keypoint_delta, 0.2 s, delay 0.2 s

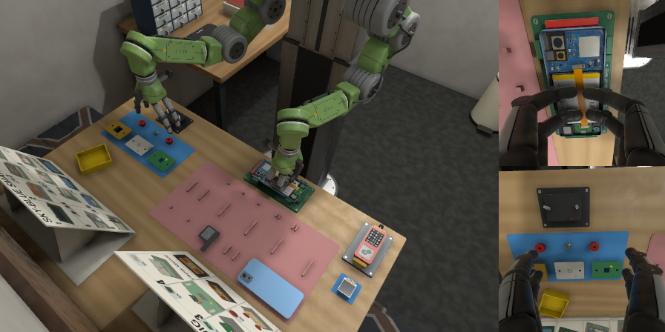R -289 783 818, 0 100 0, 79 0 -61, 126, tips 18 -74 147, 18 74 147, -18 74 147, -18 -74 147. L 118 867 624, 0 100 0, 67 0 74, 6, tips 18 8 130, 18 -14 131, -18 -5 130, -18 13 132. Base. Camera 889, 1 79 62, 100 -1 0

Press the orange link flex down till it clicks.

R500500500500500500500500500i500500500m500500500 L452480461536500511464500490t500524501i500483499m500474501r500518499 B500500500
